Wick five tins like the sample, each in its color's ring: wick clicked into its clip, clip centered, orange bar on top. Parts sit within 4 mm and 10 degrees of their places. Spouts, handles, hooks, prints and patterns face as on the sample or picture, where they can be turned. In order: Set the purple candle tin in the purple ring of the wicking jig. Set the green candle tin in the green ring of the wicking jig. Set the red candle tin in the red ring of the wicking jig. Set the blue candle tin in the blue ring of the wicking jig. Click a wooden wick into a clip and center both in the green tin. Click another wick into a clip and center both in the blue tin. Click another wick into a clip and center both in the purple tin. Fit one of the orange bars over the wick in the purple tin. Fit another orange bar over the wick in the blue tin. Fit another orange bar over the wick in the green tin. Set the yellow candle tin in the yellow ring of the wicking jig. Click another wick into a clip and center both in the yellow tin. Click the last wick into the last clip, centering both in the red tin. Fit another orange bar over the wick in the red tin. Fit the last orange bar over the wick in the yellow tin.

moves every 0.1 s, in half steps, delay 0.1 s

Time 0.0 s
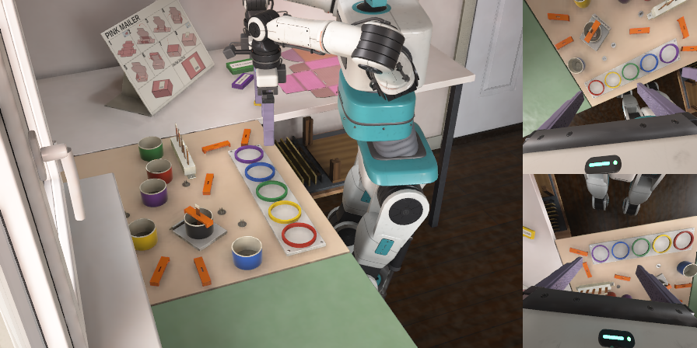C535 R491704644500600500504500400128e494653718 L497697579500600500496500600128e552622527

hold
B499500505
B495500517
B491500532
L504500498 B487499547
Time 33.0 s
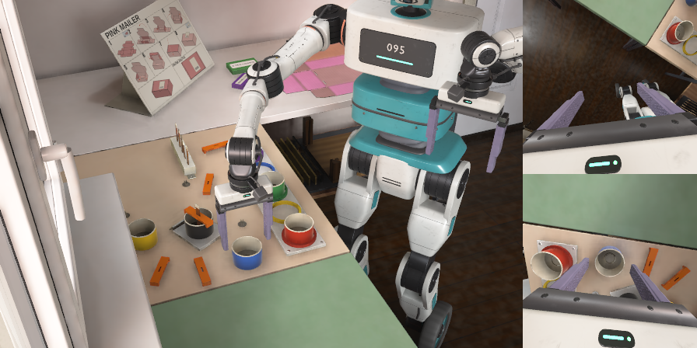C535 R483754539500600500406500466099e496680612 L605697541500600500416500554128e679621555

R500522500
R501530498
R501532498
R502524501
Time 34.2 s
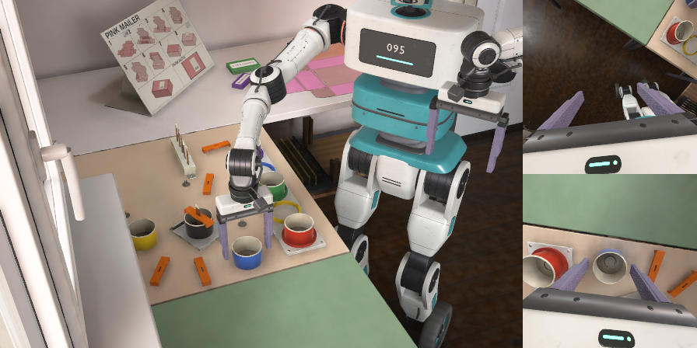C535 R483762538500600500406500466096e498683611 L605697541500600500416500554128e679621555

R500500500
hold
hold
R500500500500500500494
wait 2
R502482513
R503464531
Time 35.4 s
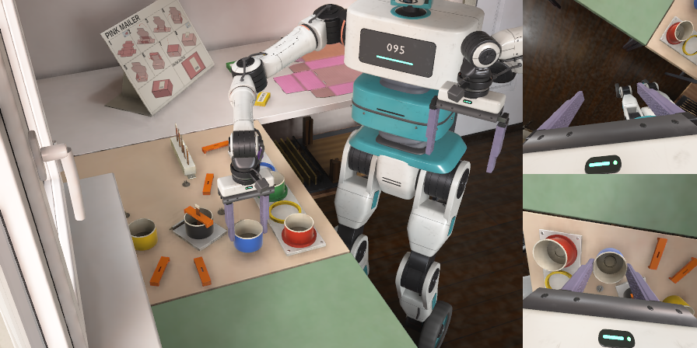C535 R484754549499600499406499466074e483681625 L605697541500600500416500554128e679621555

R507470606
R509472607
R509474607
R509476607
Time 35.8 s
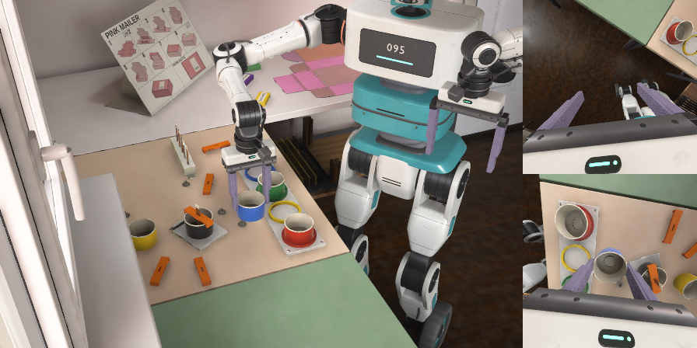C535 R485747571499600499406499466074e471680646 L605697541500600500416500554128e679622555

R509476607
R509478607
R508482609
R508488609
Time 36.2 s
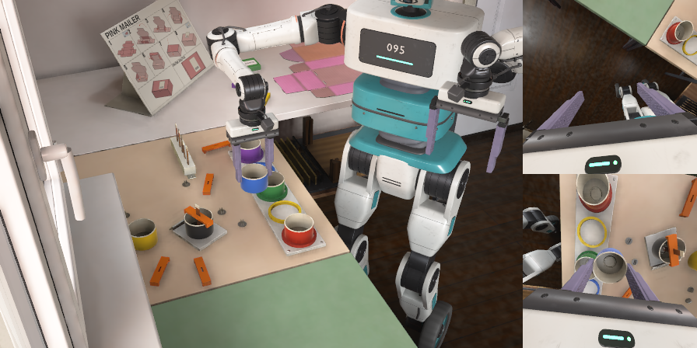C535 R488741598499600499406499466074e465676673 L605697541500600500416500554128e679622555

R509498607
R509512607
R508532596
R505556578
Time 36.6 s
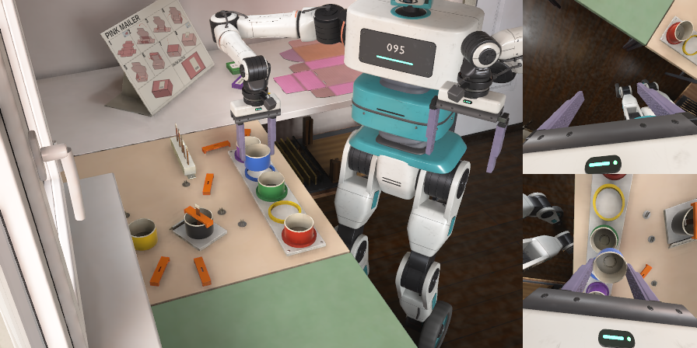C535 R489741619499600499406499466074e467674691 L605697541500600500416500554128e679622555

R504560551
R502550525
R501532508
R499516502
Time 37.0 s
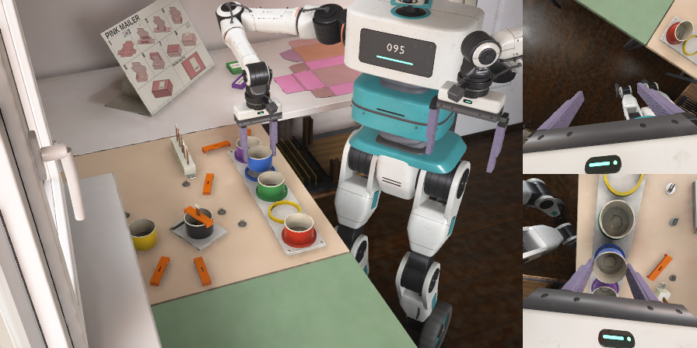C535 R490753631500600500406500466074e471673702 L605697541500600500416500554128e679621555

R498506499
hold
hold
hold
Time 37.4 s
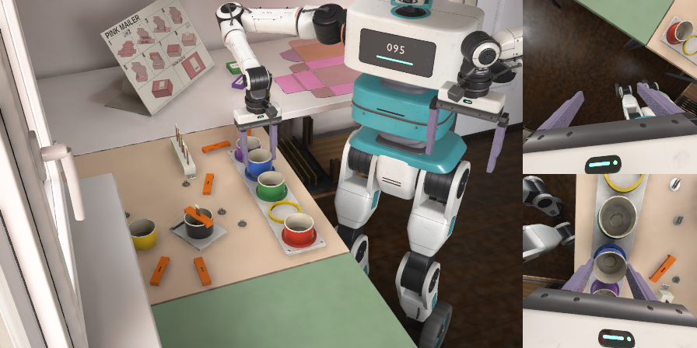C535 R490755631500600500406500466074e471673702 L605697541500600500416500554128e679621555

R500504500
R500512500
R500516500
R500516500
R500512500
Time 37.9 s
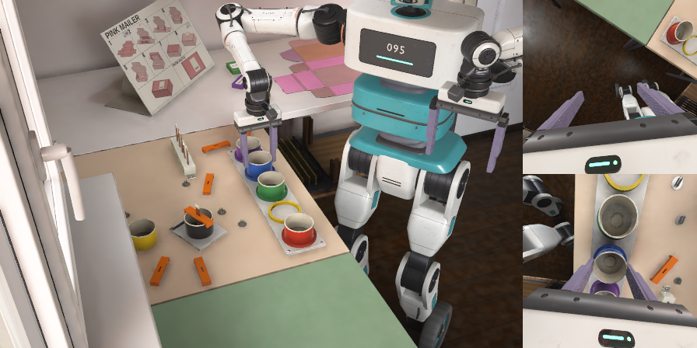C535 R490757631500600500406500466074e471674702 L605697541500600500416500554128e679621555

R501506498500500500512
hold
R500500500
hold
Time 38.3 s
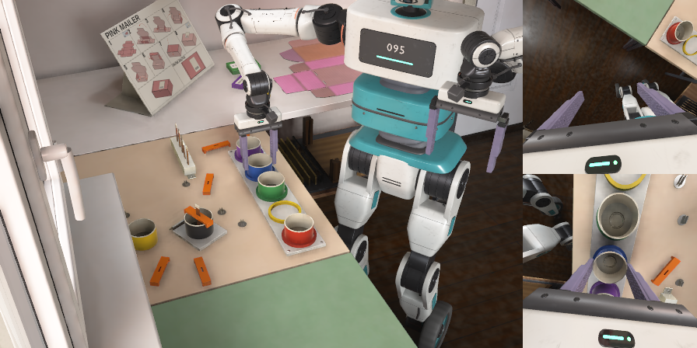C535 R490759631500600500406500466086e471674701 L605697541500600500416500554128e679621555

hold
hold
R500484500
R496466502
R474454515
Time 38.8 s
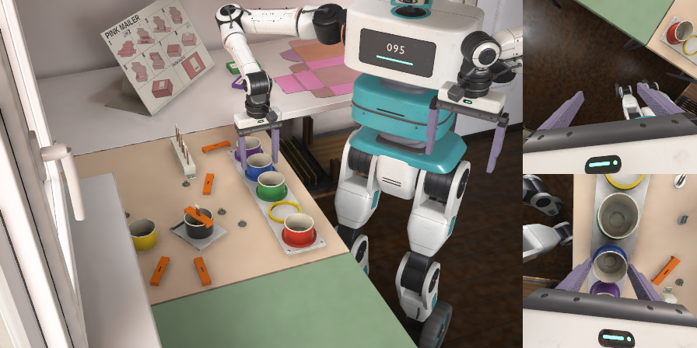C535 R490758631500600500406500466086e471674701 L605697541500600500416500554128e679621555

R444450529500500500460
R423458542500500500460
R409470549500500500460
R402480551
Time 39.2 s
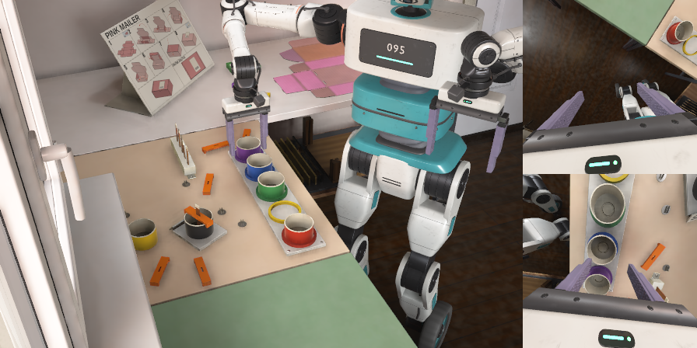C535 R479748636500600500406500466086e475668710 L606697541500600500416500554128e679621555

R402484551500500500460
R402486551502500501471e515496526
R399486551
R399486551
